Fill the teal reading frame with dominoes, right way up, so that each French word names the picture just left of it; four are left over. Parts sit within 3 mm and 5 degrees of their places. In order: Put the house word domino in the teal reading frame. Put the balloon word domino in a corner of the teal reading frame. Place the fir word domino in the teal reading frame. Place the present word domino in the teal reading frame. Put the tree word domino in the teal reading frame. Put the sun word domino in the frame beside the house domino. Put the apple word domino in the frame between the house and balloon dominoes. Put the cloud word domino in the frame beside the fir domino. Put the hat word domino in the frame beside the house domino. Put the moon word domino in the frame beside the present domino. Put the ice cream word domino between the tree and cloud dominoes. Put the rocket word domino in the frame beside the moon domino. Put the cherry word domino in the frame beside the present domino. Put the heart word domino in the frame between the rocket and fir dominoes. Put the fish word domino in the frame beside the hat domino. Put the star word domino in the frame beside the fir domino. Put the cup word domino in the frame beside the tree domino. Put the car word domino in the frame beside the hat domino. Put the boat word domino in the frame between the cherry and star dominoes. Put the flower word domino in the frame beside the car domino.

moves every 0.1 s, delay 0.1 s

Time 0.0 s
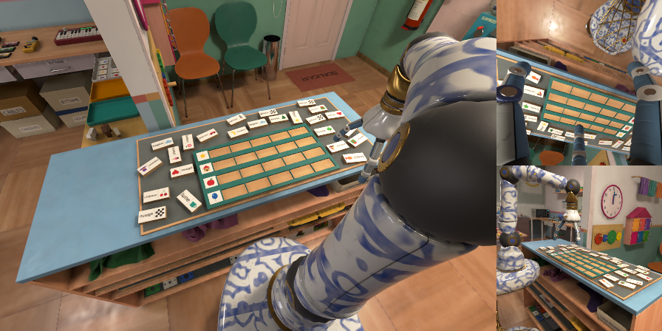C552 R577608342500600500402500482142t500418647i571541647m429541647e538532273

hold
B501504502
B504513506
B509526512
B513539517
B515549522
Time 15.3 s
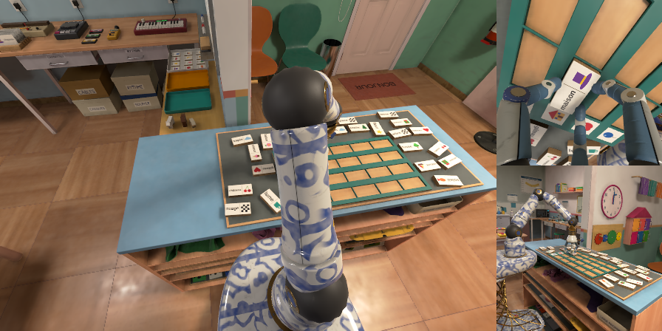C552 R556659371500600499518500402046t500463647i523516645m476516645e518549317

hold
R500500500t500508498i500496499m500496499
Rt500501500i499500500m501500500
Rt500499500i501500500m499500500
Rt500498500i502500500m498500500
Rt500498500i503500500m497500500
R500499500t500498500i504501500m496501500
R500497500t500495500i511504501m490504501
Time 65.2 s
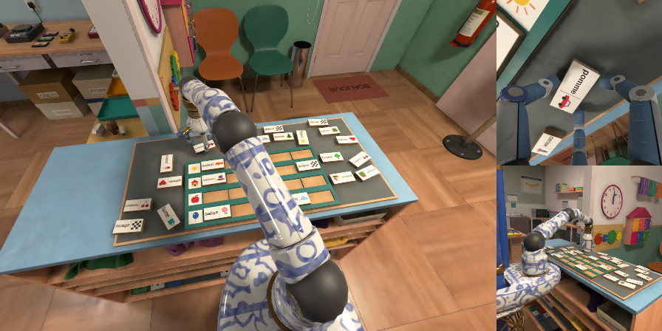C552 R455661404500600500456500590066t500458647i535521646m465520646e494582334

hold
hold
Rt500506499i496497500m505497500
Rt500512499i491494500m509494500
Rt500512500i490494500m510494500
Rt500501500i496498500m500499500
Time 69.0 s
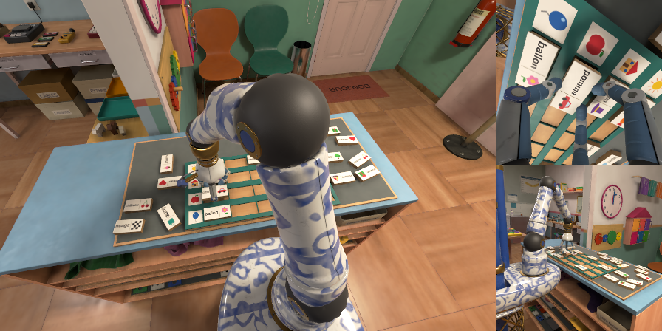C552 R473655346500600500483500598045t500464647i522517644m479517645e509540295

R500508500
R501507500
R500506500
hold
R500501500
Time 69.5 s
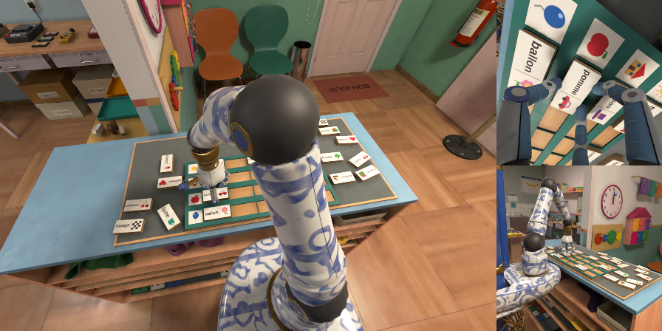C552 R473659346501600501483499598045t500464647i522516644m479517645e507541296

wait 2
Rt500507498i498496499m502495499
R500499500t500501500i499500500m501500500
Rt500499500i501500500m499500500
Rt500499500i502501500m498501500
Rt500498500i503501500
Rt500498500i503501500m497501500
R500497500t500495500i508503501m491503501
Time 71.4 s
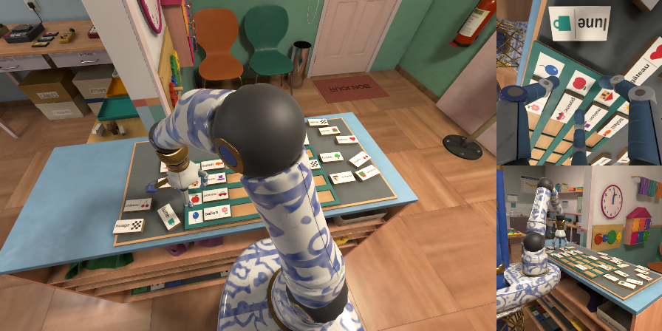C552 R449650336501600500486500599066t500459647i535520647m465521647e499543292

R439502475500503501500
R440504475500502501500
R441507475500502501500
R449509479500502501500
R459510484500502501500
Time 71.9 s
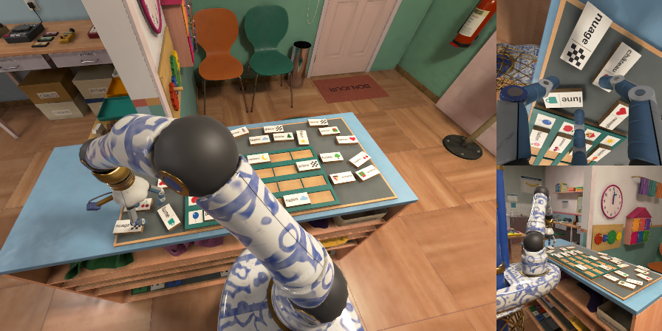C552 R417652323501600500491500600066t500459647i535520647m465521647e480554291

R474508490
R488506495
R496503499
R499501500
hold
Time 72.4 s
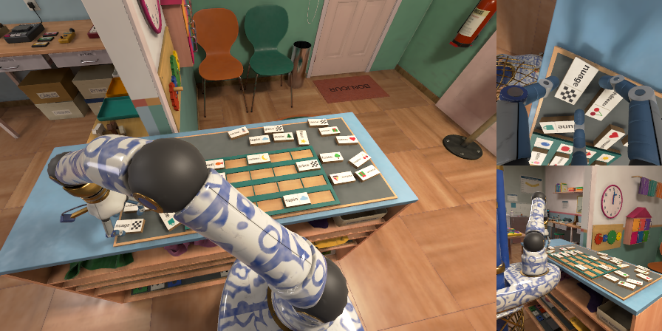C552 R407655319501600500492500600066t500459647i535520647m465521647e475559291

hold
R500504501
R500508501
R500510501
R500509501e496503498
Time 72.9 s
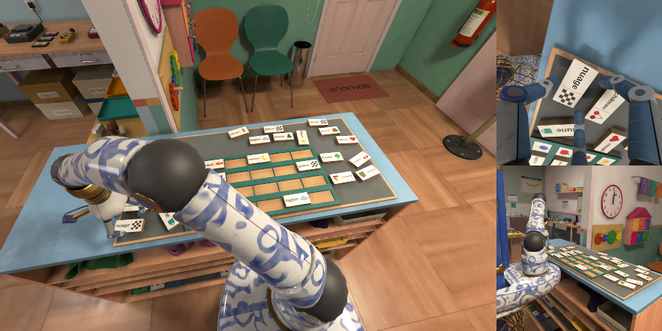C552 R407658320500600500492500600066t500459647i535520647m465521647e475560291

R500508500
R500507499
R501504500
hold
hold
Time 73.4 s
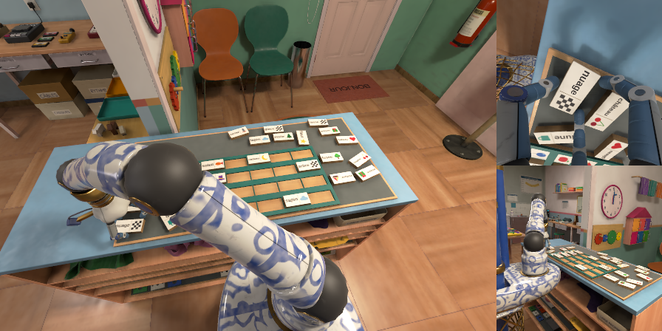C552 R407661320500600500492500600066t500459647i535520647m465521647e473561291

hold
Rt500506500i495497500m505497500
Rt500511500i490494500m510494500
Rt500512500i489494500m510494500
Rt500502499i498498499m502498499
Rt500506497i496495497m504495497
Rt500510496i491492495m509491495
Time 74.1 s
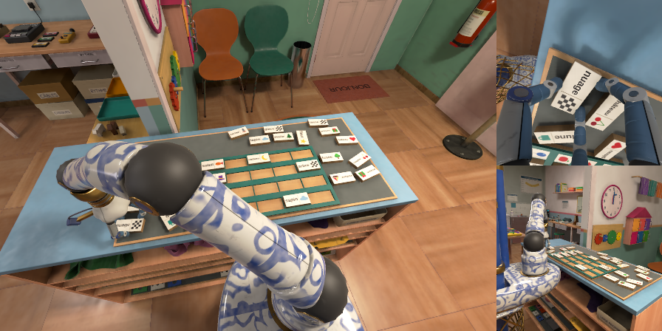C552 R407661320500600500492500600054t500463647i529518647m471519647e473561291

Rt500512496i490492496m510491496
Rt500514497i490491497m510491497
R500498500i491492497m509492497
R500495500t500513497
R500490500i492492497m508492497
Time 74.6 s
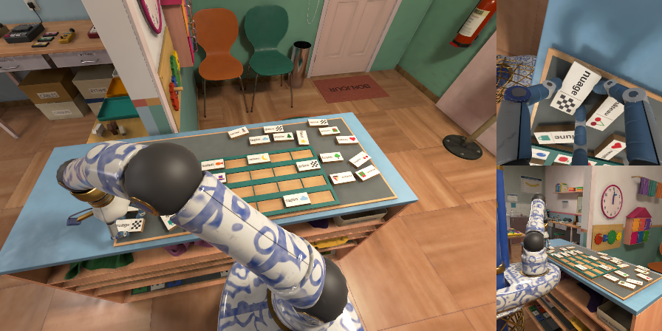C552 R407661320500600500492500600047t500464647i524517645m476517645e474561291

R501485500
R507481502
R516480504
R530483508
R545487512500499500500i495491497m505492497
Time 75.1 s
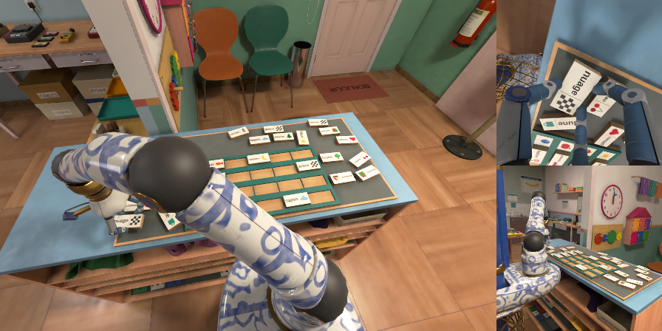C552 R412652321500600500492500600046t500464647i522517645m478517645e481554290

R557492514i494492497m506492497
R564496515500499499500
R567499515500498499500
R567500515
R568500514
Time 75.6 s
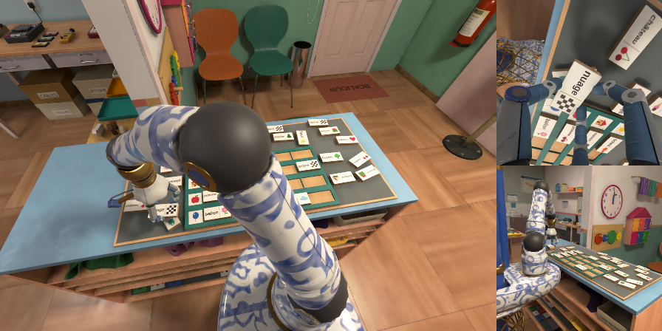C552 R443650328499600501490499599046t500464647i522517645m478517645e501541289

R568500513500499499500
R568499513
R567499512500499499500
R568500512500499499500
R568500511500498499500
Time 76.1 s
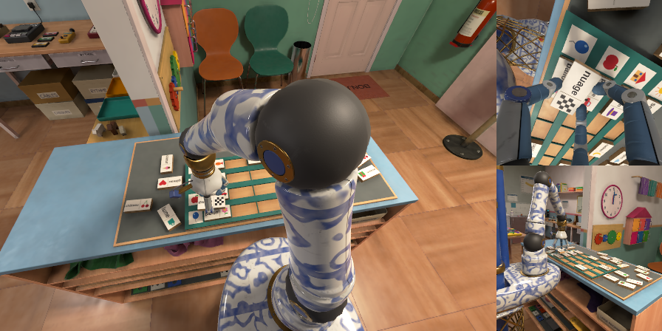C552 R479649335499600501488499599046t500464647i522517645m478517645e519535284

R568500511
R568500510
R567500510500499498500
R567499510500498498500
R567500509
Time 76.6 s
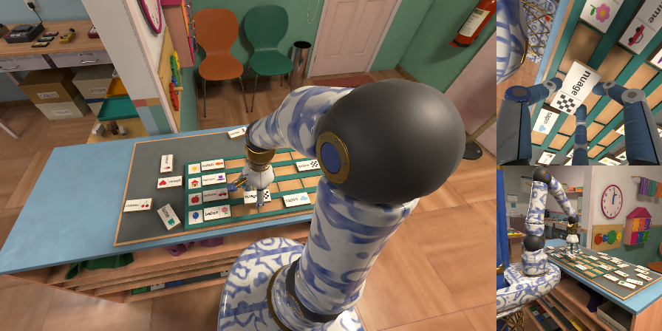C552 R518649340499600500485500599046t500464647i522517645m478517645e529533280

R568501508500499499500
R567502508500499499500
R566504508
R560507507500499498500
R551508506
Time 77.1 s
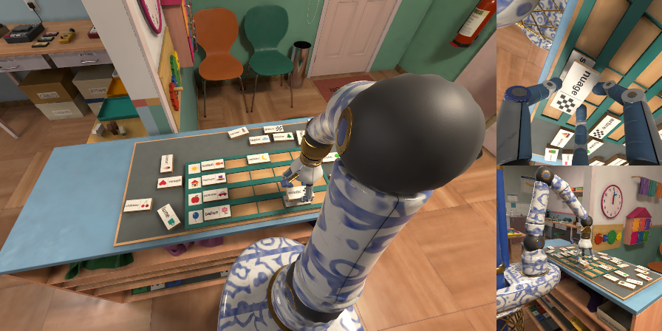C552 R549651343499600500484500599046t500464647i522517645m478517645e533534286

R537507505500499499500
R522505503500499499500
R510503501
hold
hold
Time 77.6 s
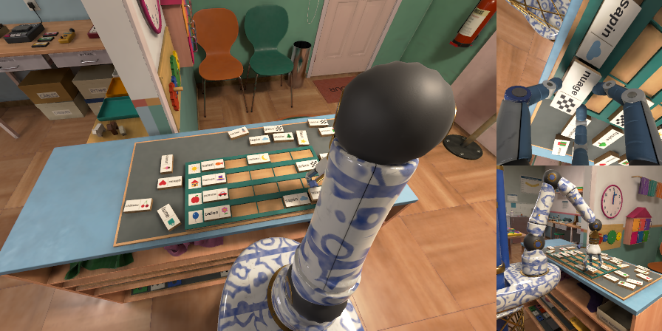C552 R563654344500600500482500598046t500464647i522517645m478517645e534536292

R500500501
hold
R500502500
R500505500
R500507500500499499500
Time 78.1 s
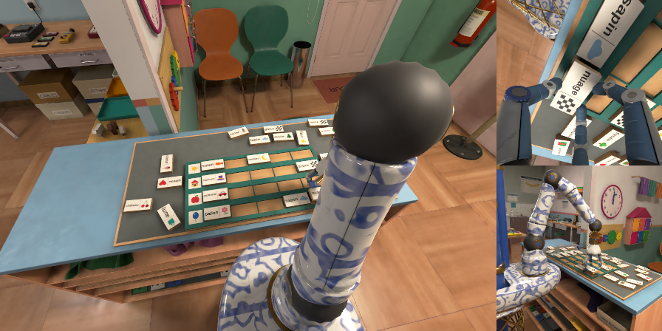C552 R563655345500600500482500598046t500464647i522517645m478517645e534536293

R501508500
R500508499e496503509
R500507500e496503509
R500505500e499502506
Re501502502
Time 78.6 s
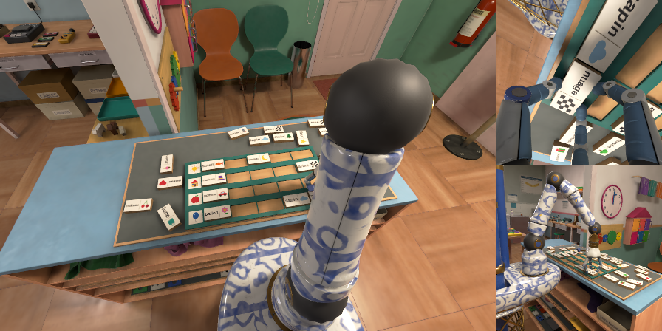C552 R563659344501600500482501598045t500464647i522517645m478517645e533537297

hold
R500501500500500500500
hold
R500500500t500511497i496494498m504494498
Rt500505498i503498500m497498500
Rt500498500i511502502m490502502
R500499500t500496500i513504502m487504502
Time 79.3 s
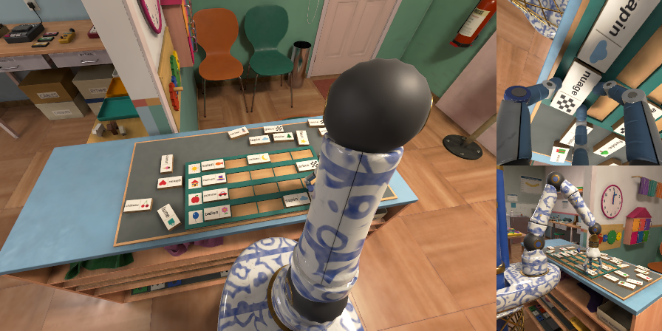C552 R563659344501600499482501598049t500463647i524518645m476518645e533537297

Rt500495500i513503502m487503502
Ri510503501
R500499500t500499500i505501500m497500500
R500497500
R500492500i499500500m501500500
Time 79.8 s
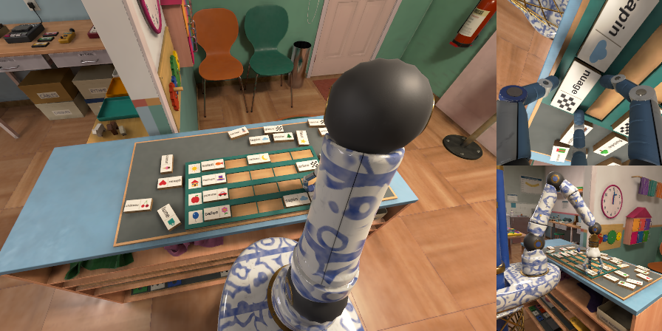C552 R563658344501600500482501598068t500459647i537521647m464520647e533537296

R501488501
R504486504500499500500
R510485510500497500500
R520487518500495500500
R530491527500492500500
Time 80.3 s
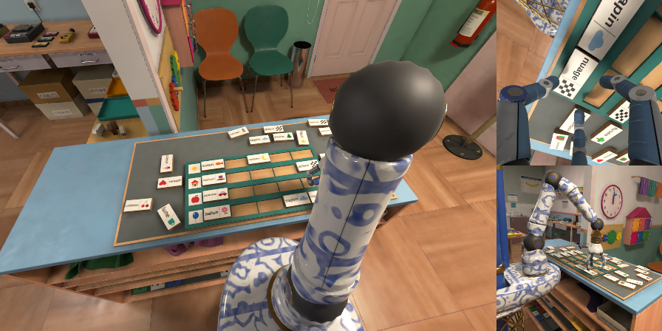C552 R569651350501600500476501597067t500459647i536521647m465521647e534537295

R538495535500490500500
R542498538500489500500
R544500539501489500500
R544501540501489500500
R544503540501489500500
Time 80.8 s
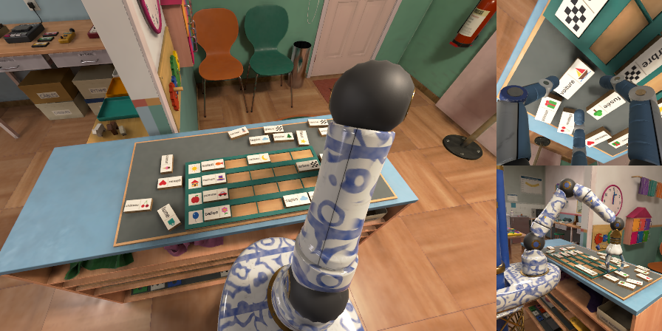C552 R589650368500600499459501591067t500459647i536521647m465521647e543547315

R543507540501489500500
R540509536501489500500
R533510530501491500500
R524509522502494499500
R514507513502497499500
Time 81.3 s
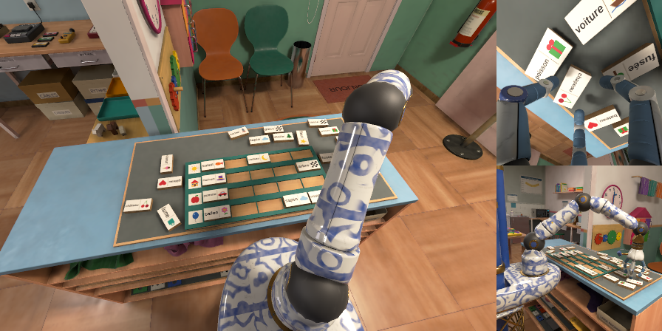C552 R608654385500600499444501583067t500459647i536521647m465521647e557564329

R505504506
hold
R500500500
hold
R500500500500499500500
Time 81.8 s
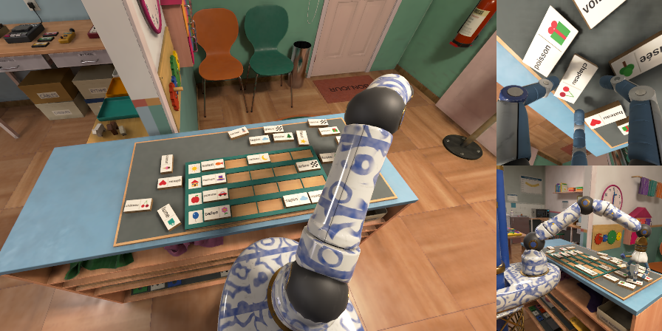C552 R610655387500600500443500582067t500459647i536521647m465521647e558565330

hold
R500500500500500500500
R500502499
R499506499
R499509499500499500500
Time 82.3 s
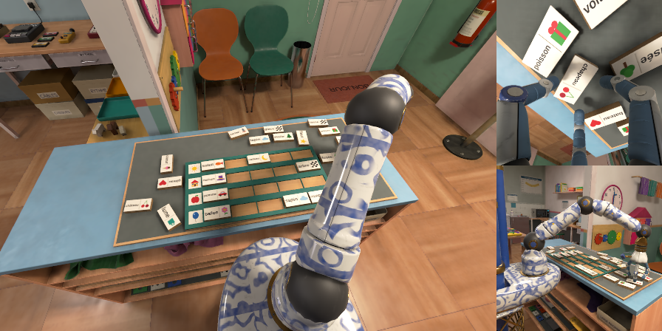C552 R609657386500600500443500582067t500459647i536521647m465521647e559565330

R499510500
R500510499
R500508499
R500505500
R500502500
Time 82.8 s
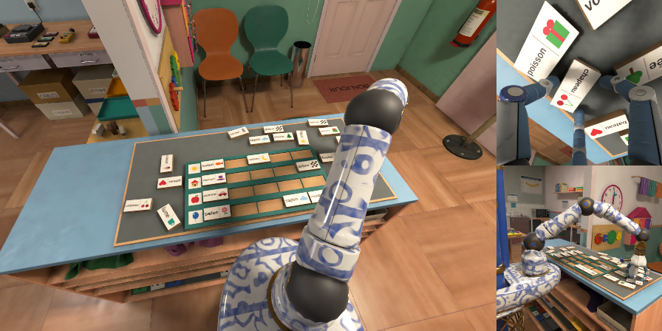C552 R609661386500600500442500582067t500459647i536521647m465521647e559567331

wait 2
R500500500
Rt500506500i495497500m505497500
Rt500511500i490494500m510494500
Rt500512500i489494500m511494500
Rt500501499i499499499m501499499
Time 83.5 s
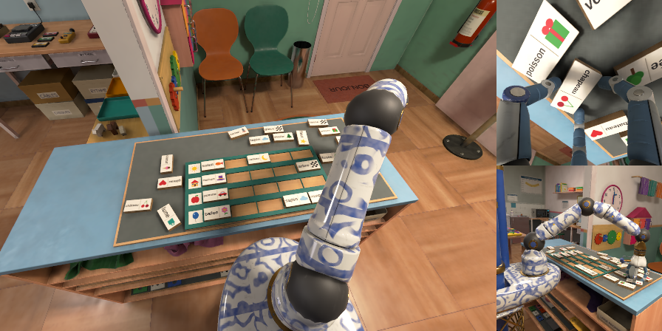C552 R609661386500600500442500582056t500464647i531519647m470518647e559567331

Rt500505498i497496498m504495498
Rt500510496i492492496m508492496
Rt500513496i489491496m511490495
Ri491491497
Rt500514496i492491497
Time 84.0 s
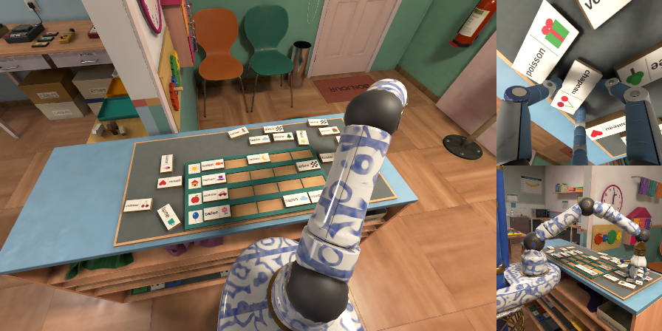C552 R609661386500600500442500582049t500464647i525517645m475517645e559567331

Ri496491497m504491498
R500498500i497490498m502490499
R500494500
R500489500i498490498m502489498
R499485500
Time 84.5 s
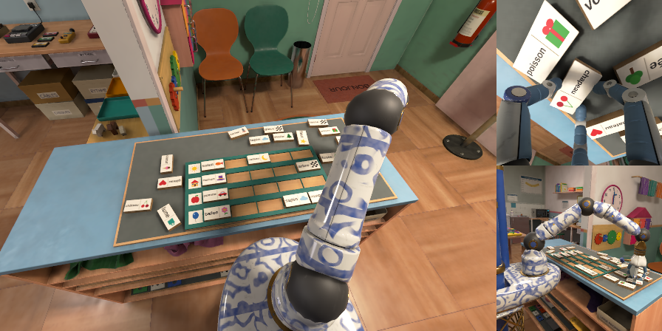C552 R609659386500600500442500582047t500464647i524517645m477516645e559566330

R494482499i499489498m501489498
R485481497500502500500
R472484495500503500500e478482492
R458487493500504500500i500489498m500489498
R447492491499506500500
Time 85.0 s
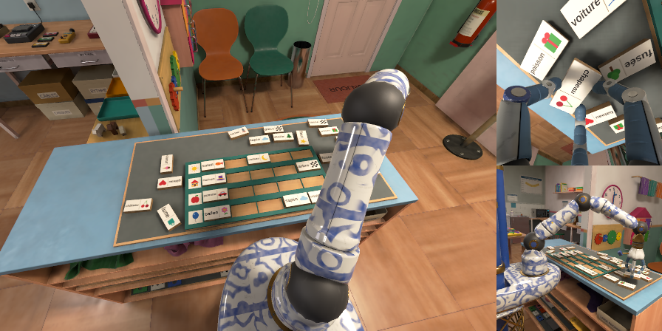C552 R598650384500600501445500584047t500463647i524516645m477515645e550557325

R441496489499507500500
R439499489499506501500
R439499489499506501500
R439500489500507501500
R438500489500507500500
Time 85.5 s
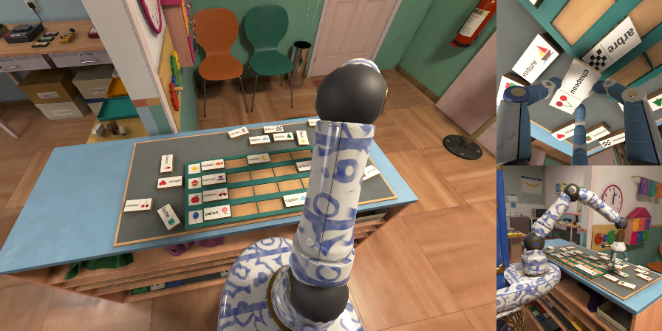C552 R569650379500600500455500589047t500463647i524515645m477515645e534547315

R439499489499506500500
R439499490499506501500
R439500489499506501500e476494485
R439500489499507501500
R439500489500507501500
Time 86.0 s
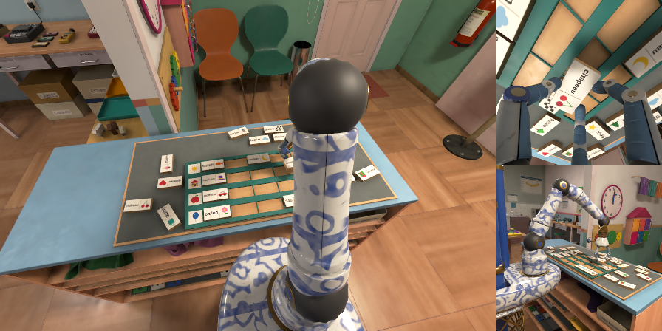C552 R537650374500600500466500594047t500463647i524515645m477515645e521542306

R440500489500506500500
R440502489499506500500
R439505490499507501500
R445507491500506501500
R454507492500505501500
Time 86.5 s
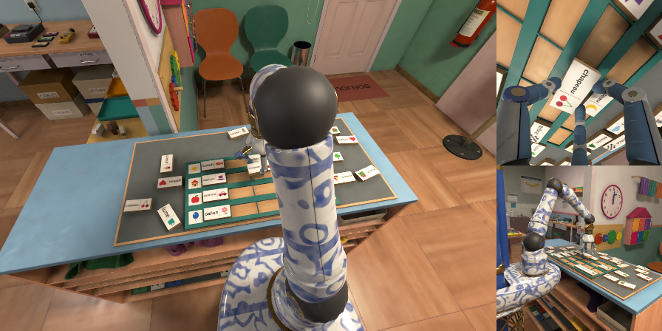C552 R504651368501600500478500598047t500463647i524515645m477515645e511542302

R467507494500503501500
R481505496500502501500
R492503498
hold
hold
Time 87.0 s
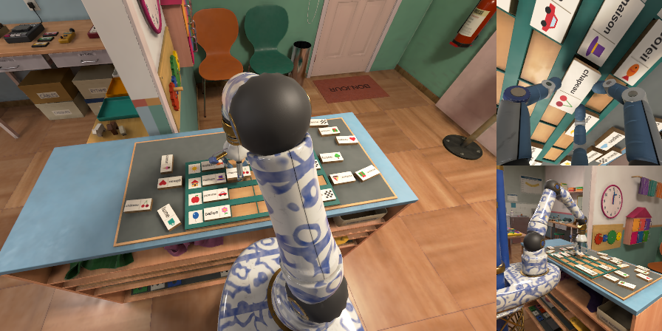C552 R492654366500600500482500598047t500463647i524515645m477515645e507544302

hold
R501503501
R500507501501500499500
R500508501
R500507500
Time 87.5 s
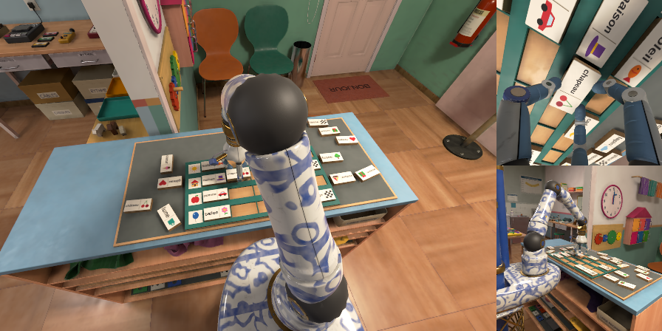C552 R492656366501600501482499598047t500463647i524515645m477515645e506544303

R501507500
R500506500
R500504500
hold
hold
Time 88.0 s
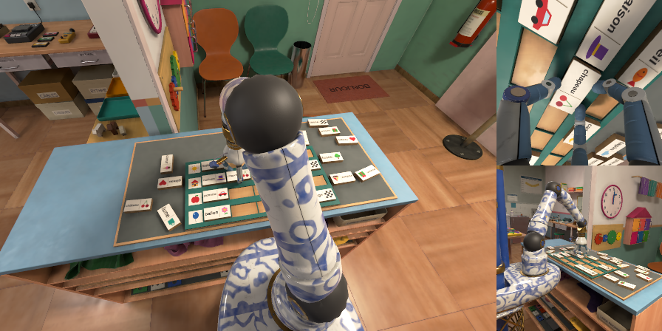C552 R492659366501600501482499598047t500462647i524515645m477515645e505545304

R500500500t500508498i500496500m500496500
Rt500500499i499500500m501500500
Rt500499500i501500500m499500500
Rt500499500i502500500m498500500
R500499500t500498500i503501500m497501500
Rt500498500i503501500m496501500
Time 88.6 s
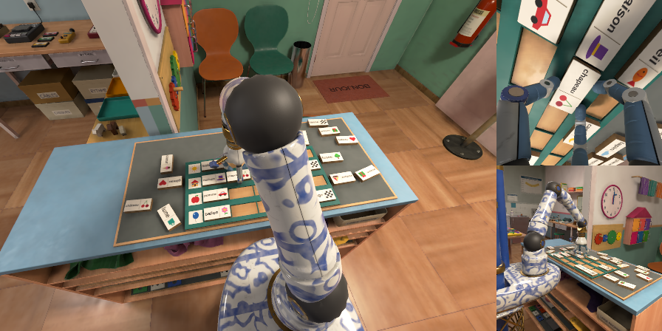C552 R492659366501600501482499598050t500460647i525516645m476516645e505545304

R500497500t500496500i508504501m491504501
R500494500t500498500i508503501m491503501
R499490500t500500499m493503501
R498488499500501500500t500502500
R492486494500505500500t500502500i502501500m498501500
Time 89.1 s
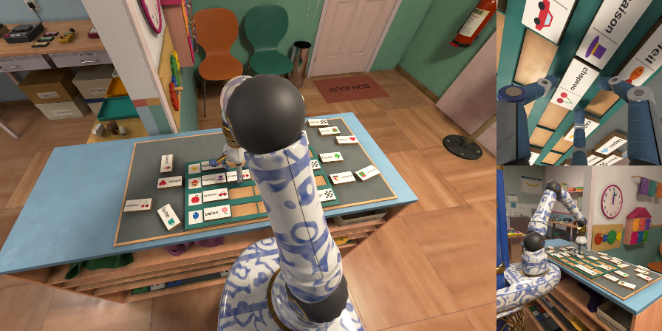C552 R492655366501600501483499598065t500458646i534520646m466520646e506544302

R483486487500510500500
R471489479500517500500
R460492471499523500500
R453496466499526500500
R450499464500528501500e482500478
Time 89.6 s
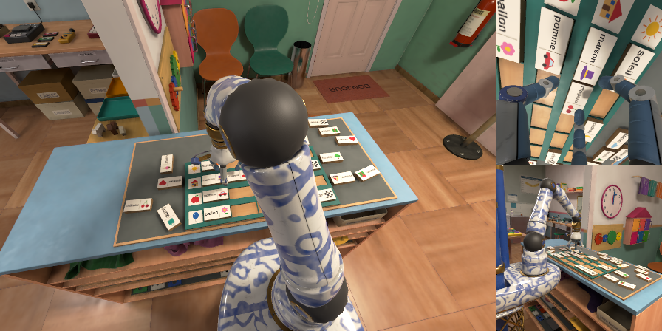C552 R478650356501600501511499599066t500459646i535520646m465521646e503542293

R450500463500529501500
R450501463499530501500
R450504464499530500500
R451508465499528500500
R458510469500524501500
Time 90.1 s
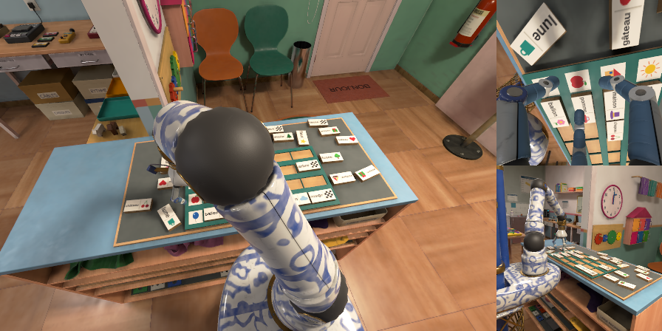C552 R448652335501600500564499577066t500459646i535520646m465521646e491545283

R467509476500520501500
R479507485500513501500
R489506493500507501500
R496503498
hold
